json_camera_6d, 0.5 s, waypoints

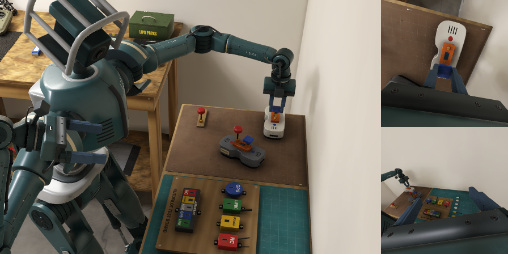R -205 36 1100, 94 12 33, 22 53 -82, 110. L 317 -68 1827, -1 79 61, 99 10 -12, 29. Base. Camera 1162, 1 -79 -61
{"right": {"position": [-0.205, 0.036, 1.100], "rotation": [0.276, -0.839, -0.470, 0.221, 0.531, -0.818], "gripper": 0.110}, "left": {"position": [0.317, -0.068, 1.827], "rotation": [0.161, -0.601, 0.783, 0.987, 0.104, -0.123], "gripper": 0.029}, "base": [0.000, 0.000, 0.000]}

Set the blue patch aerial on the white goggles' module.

{"right": {"position": [-0.205, 0.036, 1.100], "rotation": [0.276, -0.839, -0.470, 0.221, 0.531, -0.818], "gripper": 0.110}, "left": {"position": [0.317, -0.060, 1.833], "rotation": [0.160, -0.601, 0.783, 0.987, 0.104, -0.122], "gripper": 0.023}, "base": [0.000, 0.000, 0.000]}
